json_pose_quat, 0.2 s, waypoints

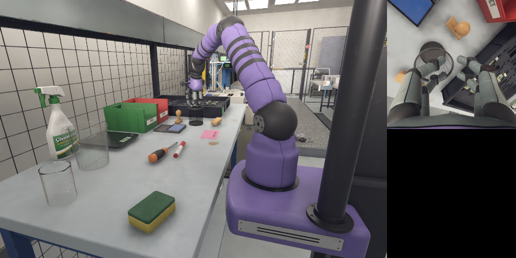R 460 -519 115, 20 -21 -96, 70 -66 29, 20, tips 18 -18 146, 18 18 147, -18 18 147, -18 -18 147. Camera 104 611 339, 29 -91 -30, -96 -29 -2
{"arm": {"position": [0.460, -0.519, 0.115], "rotation": [0.136, 0.909, 0.392, 0.053], "gripper": 0.020, "thumb": [0.018, -0.018, 0.146], "index": [0.018, 0.018, 0.147], "middle": [-0.018, 0.018, 0.147], "ring": [-0.018, -0.018, 0.147]}}

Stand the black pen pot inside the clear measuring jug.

{"arm": {"position": [0.461, -0.520, 0.098], "rotation": [0.116, 0.912, 0.390, 0.050], "thumb": [0.018, -0.019, 0.146], "index": [0.018, 0.019, 0.147], "middle": [-0.018, 0.019, 0.147]}}
